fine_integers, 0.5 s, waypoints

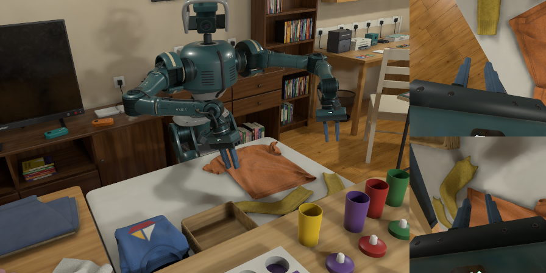R 550 -206 888, 29 14 -95, -89 -33 -32, 28. L 586 241 883, 31 -11 -95, -67 -72 -14, 28. Base. Camera 1445 -756 1496, -81 41 -42, 47 88 -6
55032,-20552,88784,-23431,16193,-2255,2832,58573,24119,88330,-28542,11582,-5163,2757,0,0,0

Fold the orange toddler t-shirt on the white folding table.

43065,-10982,90071,-24355,16185,-523,3732,60517,18332,87093,-30387,7042,-3988,2757,-2,-1,0
